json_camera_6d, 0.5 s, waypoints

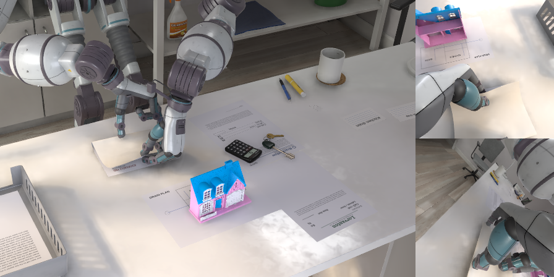R -191 -33 1851, 6 92 40, 89 -22 39, 67, tips 22 -1 153, 21 118 155, 8 55 93. L -167 43 1769, -66 42 63, -39 -90 19, 0, tips 21 -53 153, 25 -69 154, 9 -56 79. Camera 1106, 5 -81 -59
{"right": {"position": [-0.191, -0.033, 1.851], "rotation": [-0.444, -0.332, 0.832, 0.894, -0.222, 0.388], "gripper": 0.067, "thumb": [0.022, -0.001, 0.153], "index": [0.021, 0.118, 0.155], "middle": [0.008, 0.055, 0.093]}, "left": {"position": [-0.167, 0.043, 1.769], "rotation": [-0.646, 0.121, -0.754, -0.391, -0.900, 0.190], "gripper": 0.000, "thumb": [0.021, -0.053, 0.153], "index": [0.025, -0.069, 0.154], "middle": [0.009, -0.056, 0.079]}}

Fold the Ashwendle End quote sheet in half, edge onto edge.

{"right": {"position": [-0.196, -0.025, 1.833], "rotation": [-0.439, -0.395, 0.807, 0.898, -0.218, 0.382], "gripper": 0.084, "thumb": [0.022, -0.014, 0.151], "index": [0.022, 0.129, 0.153], "middle": [0.008, 0.055, 0.093]}, "left": {"position": [-0.167, 0.044, 1.771], "rotation": [-0.645, 0.123, -0.754, -0.392, -0.900, 0.189], "gripper": 0.000, "thumb": [0.023, -0.065, 0.149], "index": [0.026, -0.059, 0.151], "middle": [0.009, -0.056, 0.080]}}
